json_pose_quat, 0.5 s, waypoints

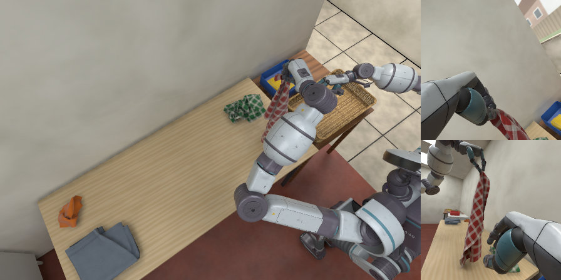R 671 -164 285, -5 66 -75, 61 62 50, 27, tips 21 34 153, 30 81 154, 6 82 154. L 713 122 627, 49 -13 -86, -83 23 -50, 0, tips 21 -48 154, 28 -66 155, 8 -59 154. Base. Camera 291 756 1500, 38 -21 -90, -56 -83 -4
{"right": {"position": [0.671, -0.164, 0.285], "rotation": [0.134, -0.291, -0.889, -0.327], "gripper": 0.027, "thumb": [0.021, 0.034, 0.153], "index": [0.030, 0.081, 0.154], "middle": [0.006, 0.082, 0.154]}, "left": {"position": [0.713, 0.122, 0.627], "rotation": [0.161, -0.587, 0.766, -0.205], "gripper": 0.000, "thumb": [0.021, -0.048, 0.154], "index": [0.028, -0.066, 0.155], "middle": [0.008, -0.059, 0.154]}, "base": [0.000, 0.000, 0.000]}

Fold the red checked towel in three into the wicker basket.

{"right": {"position": [0.670, -0.163, 0.284], "rotation": [0.135, -0.288, -0.890, -0.326], "thumb": [0.022, 0.034, 0.153]}, "left": {"rotation": [0.158, -0.586, 0.768, -0.204], "thumb": [0.026, -0.086, 0.136], "index": [0.029, -0.040, 0.143], "middle": [0.007, -0.049, 0.148]}, "base": [0.000, 0.043, 0.000]}
